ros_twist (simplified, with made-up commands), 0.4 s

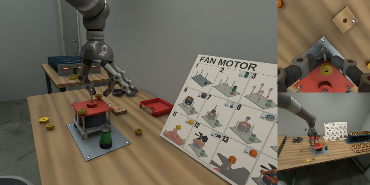R 506 -354 916, 2 -4 -100, 61 -79 4, 28, tips 0 -27 176, 30 119 162, 0 24 178, -30 119 161. Camera 223 -852 1111, 66 67 -33, 73 -69 5

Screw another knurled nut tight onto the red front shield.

twist: {linear: {x: -0.082, y: -0.054, z: 0.000}, angular: {x: 0.00, y: 0.00, z: 0.00}}
gripper: {position: 0.027}
thumb: {thumb_x: 0.000, thumb_y: 0.000, thumb_z: 0.000}
index: {index_x: 0.000, index_y: 0.008, index_z: -0.007}
middle: {middle_x: 0.000, middle_y: 0.000, middle_z: 0.000}
ring: {ring_x: 0.000, ring_y: 0.003, ring_z: -0.002}
